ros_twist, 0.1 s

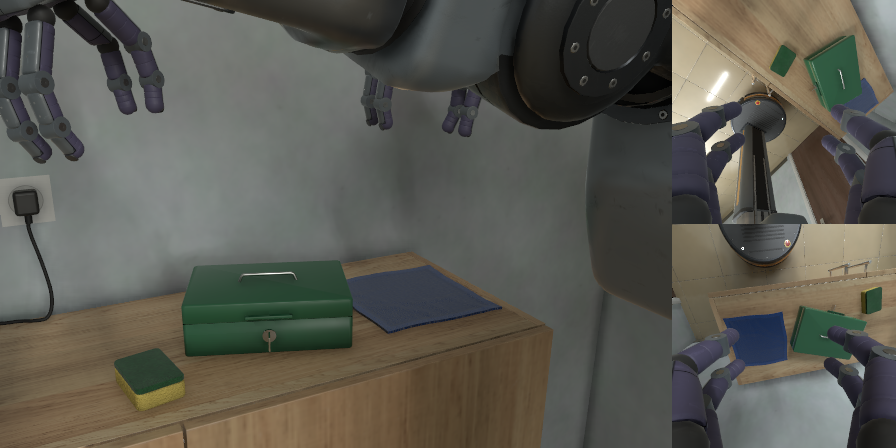R 562 -34 338, 2 13 -99, 10 99 13, 108, tips 22 -64 176, 22 63 176, -22 63 176, -22 -63 176. L 498 405 371, 5 -27 -96, 63 -74 24, 109, tips 22 67 177, 22 -61 177, -22 -61 177, -22 61 177. Camera -179 469 450, 86 -43 -29, -45 -89 0

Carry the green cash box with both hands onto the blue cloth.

right_twist: {linear: {x: 0.032, y: 0.047, z: -0.062}, angular: {x: 0.15, y: -0.05, z: -0.09}}
right_gripper: {position: 0.109}
right_thumb: {thumb_x: 0.000, thumb_y: 0.000, thumb_z: 0.000}
right_index: {index_x: 0.000, index_y: 0.000, index_z: 0.000}
right_middle: {middle_x: 0.000, middle_y: 0.000, middle_z: 0.000}
right_ring: {ring_x: 0.000, ring_y: 0.000, ring_z: 0.000}
left_twist: {linear: {x: -0.013, y: -0.012, z: -0.065}, angular: {x: -0.22, y: 0.13, z: 0.67}}
left_gripper: {position: 0.120}
left_thumb: {thumb_x: 0.000, thumb_y: 0.000, thumb_z: 0.000}
left_index: {index_x: 0.000, index_y: 0.000, index_z: 0.000}
left_middle: {middle_x: 0.000, middle_y: 0.000, middle_z: 0.000}
left_ring: {ring_x: 0.000, ring_y: 0.000, ring_z: 0.000}
